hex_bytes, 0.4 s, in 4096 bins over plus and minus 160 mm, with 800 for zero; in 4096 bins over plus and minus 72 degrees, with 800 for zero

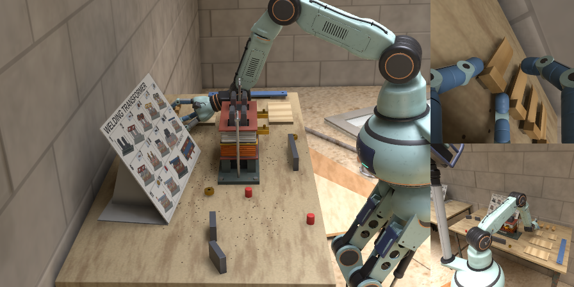R -175 768 1823, -93 37 6, -13 -46 88, 48, tips 0 -32 147, 28 16 147, -28 16 147. Base. Camera 802, -2 43 90, 100 4 0

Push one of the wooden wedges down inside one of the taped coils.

800800800800800800E5D80089C8027417977FC8747C27FE800800800
